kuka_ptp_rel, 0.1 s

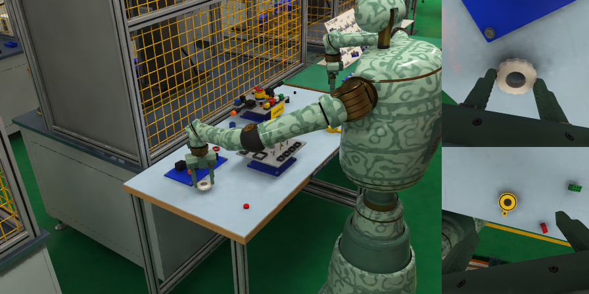R joints 78 73 -71 125 127 -117 61, 370 -327 208, 0 0 -100, 48 -88 0, 110. L joints 68 35 -69 50 100 -105 8, 553 377 33, -12 10 -99, -63 -78 0, 55. Torso joints 388. Base. Camera -429 1456 990, 55 -68 -49, -80 -60 -7

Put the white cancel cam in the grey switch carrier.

L: PTP_REL {A1 0.66, A2 1.35, A3 -0.59, A4 6.47, A5 2.72, A6 -3.28, A7 6.79}
L: GRIP(44.9)
